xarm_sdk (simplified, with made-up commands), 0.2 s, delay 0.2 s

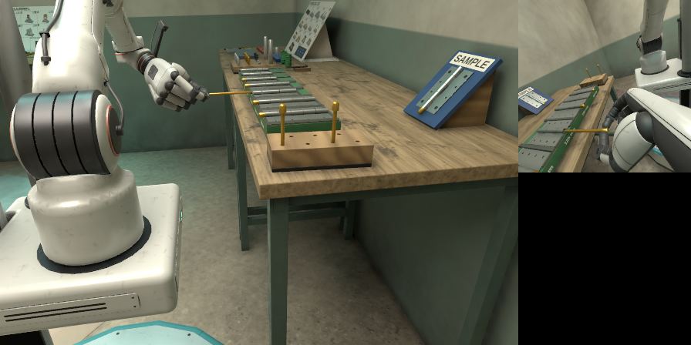R 264 518 859, 83 -5 -55, -5 -100 0, 0, tips 24 52 154, 26 79 156, 9 64 89, -14 61 80, -31 60 72. Base. Camera 248 -527 1118, 13 89 -43, 99 -16 -2
arm.set_servo_cartesian([263.9, 518.2, 858.6, 179.7, -56.5, -2.7])
arm.set_gripper_position(0)
arm.move_thumb(24.4, 51.6, 154.1)
arm.move_index(26.3, 79.2, 156.0)
arm.move_middle(9.3, 64.3, 88.8)
arm.move_ring(-14.2, 61.3, 79.6)
arm.move_little(-31.2, 59.6, 71.9)
base.move(0.0, 0.0, 0.0)

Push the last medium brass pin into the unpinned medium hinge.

arm.set_servo_cartesian([273.5, 515.6, 855.1, 179.7, -56.5, -2.7])
arm.set_gripper_position(1)
arm.move_thumb(26.9, 63.6, 148.7)
arm.move_index(28.4, 68.5, 150.1)
arm.move_middle(9.4, 64.4, 88.7)
arm.move_ring(-14.6, 60.9, 79.7)
arm.move_little(-30.7, 59.5, 72.0)
base.move(-0.1, 0.0, 0.0)
